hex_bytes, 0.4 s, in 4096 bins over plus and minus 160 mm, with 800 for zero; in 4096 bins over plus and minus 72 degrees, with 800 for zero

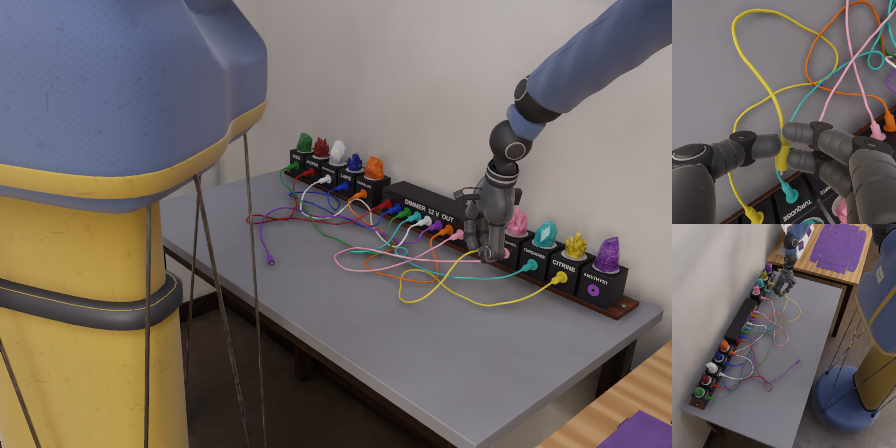R 310 621 1270, -6 97 24, -15 -25 96, 2, tips 0 -14 158, 15 7 160, -15 13 160. Base. Camera 723, 1 41 91, 100 -2 0

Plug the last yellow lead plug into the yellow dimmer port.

7CFC559D17868EB551FFF800800800800800800800800800800800800
